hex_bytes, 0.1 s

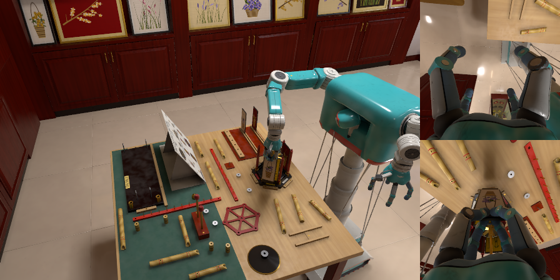R 284 958 1140, 0 100 1, -38 -1 92, 5, tips 0 -9 122, 9 0 122, 0 9 122, -9 0 122. L 651 835 789, 0 100 1, -91 0 41, 106, tips 0 60 123, 59 0 123, 0 -60 124, -60 0 123. Base. Camera 1178, -1 59 80, 100 2 0

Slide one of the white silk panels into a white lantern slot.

7137357F77F17F9587FFF80080080080080080080080080080080080080080080080080080027F800800800800800800800800800800800800800800800
